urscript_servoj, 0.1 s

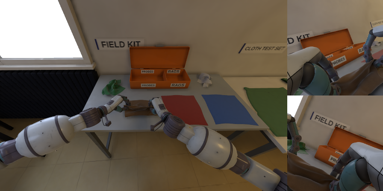R joints 43 43 -52 125 -16 -51 72, 648 -53 881, 53 27 -80, 82 10 57, 7, tips 21 45 153, 30 72 154, 6 72 154. L joints 52 59 -57 119 4 -20 70, 654 115 882, 36 -48 -80, -78 31 -54, 5, tips 21 -46 153, 30 -71 154, 6 -71 154. Torso joints 482. Base. Head 0 45. Camera 196 0 1447, 71 0 -71, 0 -100 0
servoj([0.7455, 0.7513, -0.9053, 2.1851, -0.2859, -0.8901, 1.2651]) # right
rq_move(241) # right
set_thumb([0.021, 0.045, 0.153]) # right
set_index([0.030, 0.072, 0.154]) # right
set_middle([0.006, 0.072, 0.154]) # right
servoj([0.8993, 1.0295, -0.9986, 2.0797, 0.0638, -0.3547, 1.2300]) # left
rq_move(245) # left
set_thumb([0.021, -0.046, 0.153]) # left
set_index([0.030, -0.071, 0.154]) # left
set_middle([0.006, -0.071, 0.154]) # left
set_torso([0.482])
set_base([0.000, 0.000, 0.0000])
set_head([0.0012, 0.7864])

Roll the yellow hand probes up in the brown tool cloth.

servoj([0.7462, 0.7519, -0.9048, 2.1877, -0.2835, -0.8928, 1.2635]) # right
rq_move(226) # right
set_thumb([0.021, 0.040, 0.154]) # right
set_index([0.030, 0.076, 0.155]) # right
set_middle([0.005, 0.076, 0.155]) # right
servoj([0.9001, 1.0325, -0.9980, 2.0850, 0.0659, -0.3575, 1.2302]) # left
rq_move(225) # left
set_thumb([0.021, -0.040, 0.154]) # left
set_index([0.030, -0.076, 0.155]) # left
set_middle([0.006, -0.076, 0.155]) # left
set_base([0.000, 0.000, 0.0001])
